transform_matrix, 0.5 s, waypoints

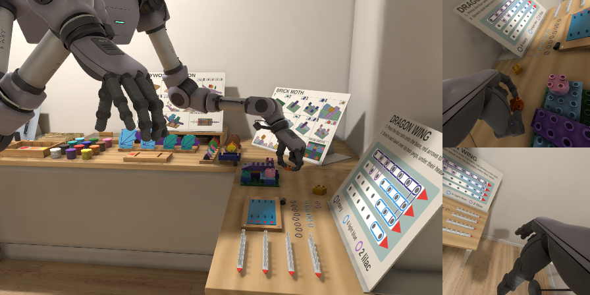R 451 -330 308, 0 0 -100, 100 0 0, 96, tips 15 -12 123, 26 105 124, 5 106 125, -16 106 122, -40 102 103. L 481 399 36, 0 0 -100, -95 31 0, 14, tips 14 -26 108, 23 -66 109, 5 -44 64, -12 -42 56, -27 -39 52. Base. Camera 838 -745 414, -46 85 -25, 88 48 -1
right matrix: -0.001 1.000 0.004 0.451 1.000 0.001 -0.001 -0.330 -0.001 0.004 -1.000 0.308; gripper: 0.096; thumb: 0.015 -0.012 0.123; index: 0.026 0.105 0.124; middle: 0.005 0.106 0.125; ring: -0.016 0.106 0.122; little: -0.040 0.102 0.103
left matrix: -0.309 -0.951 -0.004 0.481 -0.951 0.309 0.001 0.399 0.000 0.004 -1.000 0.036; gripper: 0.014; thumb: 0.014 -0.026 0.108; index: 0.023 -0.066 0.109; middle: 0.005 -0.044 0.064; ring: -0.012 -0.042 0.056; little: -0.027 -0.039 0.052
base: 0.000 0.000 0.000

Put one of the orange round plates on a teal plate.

right matrix: -0.001 1.000 0.004 0.451 1.000 0.001 -0.002 -0.330 -0.002 0.004 -1.000 0.307
left matrix: 0.065 -0.998 -0.021 0.414 -0.998 -0.065 -0.005 0.397 0.003 0.022 -1.000 0.066; gripper: 0.000; thumb: 0.018 -0.042 0.102; index: 0.022 -0.050 0.101; middle: 0.005 -0.045 0.063; ring: -0.012 -0.043 0.055; little: -0.027 -0.040 0.051
